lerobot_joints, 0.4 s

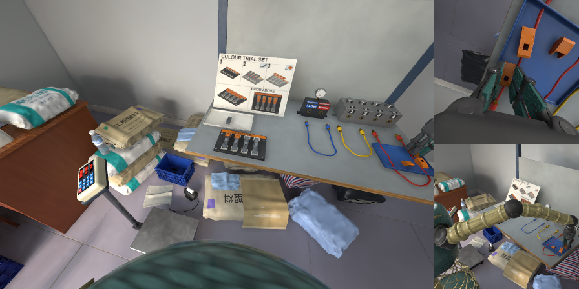R joints 129 38 -4 63 -22 -61 -29, 811 -720 31, 0 0 -100, -12 99 0, 22. Torso joints 514. Head 13 45. Camera 130 18 545, 69 16 -70, 23 -97 0
{"j1.pos": 128.7, "j2.pos": 37.9, "j3.pos": -3.9, "j4.pos": 62.7, "j5.pos": -22.0, "j6.pos": -60.5, "j7.pos": -29.2, "grip.pos": 19, "t1.pos": 513.7, "pan.pos": 13.3, "tilt.pos": 44.6}

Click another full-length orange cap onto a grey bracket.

{"j1.pos": 129.4, "j2.pos": 37.7, "j3.pos": -4.2, "j4.pos": 63.0, "j5.pos": -22.0, "j6.pos": -61.0, "j7.pos": -29.1, "grip.pos": 0, "t1.pos": 513.8, "pan.pos": 13.3, "tilt.pos": 44.6}
